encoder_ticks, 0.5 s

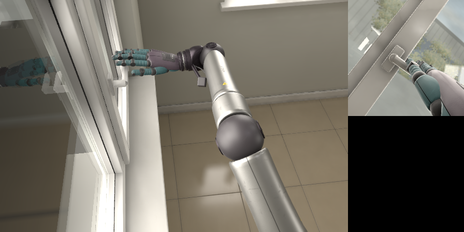R joints 69 60 -30 47 -70 -91 80, 387 -610 1407, 73 2 -68, 68 -1 73, 30, tips 55 104 74, 27 144 97, 4 153 102, -18 145 98, -39 121 88. Torso joints 941. Camera 332 60 2074, -5 -61 -79, -99 10 -2
2837,2725,1702,2580,1254,1015,2954,30,55,104,74,27,144,97,4,153,102,-18,145,98,-39,121,88,941

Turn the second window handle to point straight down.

2821,2742,1724,2646,1249,1006,3068,29,55,104,75,27,143,97,4,153,101,-18,145,98,-40,122,85,941
